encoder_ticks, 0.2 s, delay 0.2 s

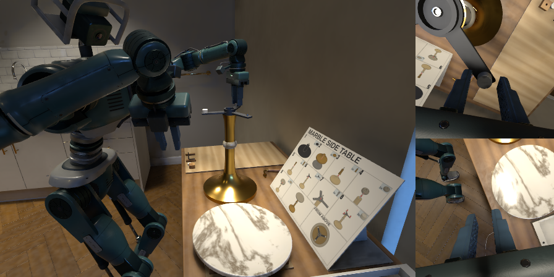R joints 75 80 -53 111 -64 97 -54, 369 -316 372, 0 41 -91, 100 2 1, 21. L joints 104 30 -92 76 101 -98 72, 538 165 366, 1 0 -100, -42 91 -1, 36. Torso joints 402. Base. Camera 496 -785 559, -8 93 -35, 100 8 -4
2897,2956,1445,3313,1325,3157,1430,21,3236,2392,1005,2917,3193,933,2865,36,402,0,0,2048

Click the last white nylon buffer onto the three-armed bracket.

2897,2956,1445,3314,1325,3157,1431,21,3253,2425,1021,2965,3204,910,2847,36,402,0,0,2048
